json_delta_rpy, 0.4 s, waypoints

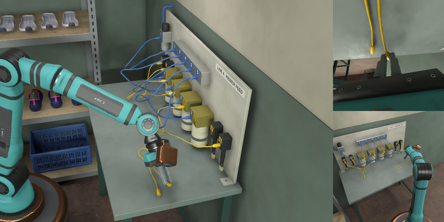R 655 -483 46, 15 -56 -82, 97 24 1, 11. Camera 278 -1407 983, 31 79 -53, 93 -35 2

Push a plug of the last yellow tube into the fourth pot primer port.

{"arm": {"position": {"x": 27.7, "y": 45.5, "z": 108.8}, "rotation": {"roll": 2.7, "pitch": -9.5, "yaw": 22.9}, "grip": 0.00}}
